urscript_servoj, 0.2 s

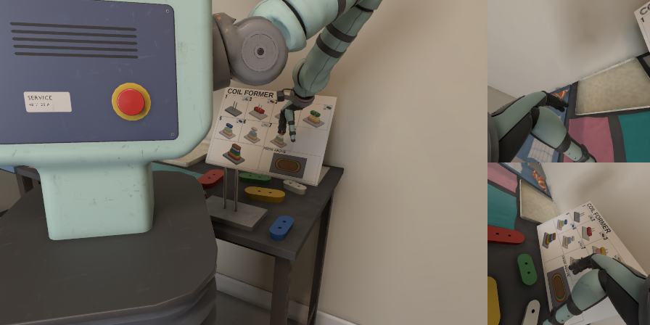R joints 3 129 -38 130 27 -15 101, 353 -436 174, 0 0 -100, 100 0 0, 81, tips 13 -10 103, 18 89 104, 3 90 105. L joints 72 22 -30 95 84 -139 104, 558 51 314, 0 0 -100, -100 0 0, 81, tips 13 10 103, 18 -89 104, 3 -90 105. Torso joints 265. Base. Camera -501 -106 407, 92 -22 -34, -22 -98 3
servoj([0.0543, 2.2513, -0.6570, 2.2699, 0.4696, -0.2546, 1.7712]) # right
rq_move(0) # right
set_thumb([0.013, -0.010, 0.103]) # right
set_index([0.018, 0.089, 0.104]) # right
set_middle([0.003, 0.090, 0.105]) # right
servoj([1.2617, 0.3921, -0.5203, 1.6523, 1.4720, -2.4346, 1.8074]) # left
rq_move(0) # left
set_thumb([0.013, 0.010, 0.103]) # left
set_index([0.018, -0.089, 0.104]) # left
set_middle([0.003, -0.090, 0.105]) # left
set_torso([0.265])
set_base([0.000, 0.000, 0.0000])

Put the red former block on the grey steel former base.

servoj([0.0550, 2.2529, -0.6583, 2.2710, 0.4697, -0.2528, 1.7715]) # right
servoj([1.2630, 0.3927, -0.5210, 1.6533, 1.4773, -2.4393, 1.8119]) # left
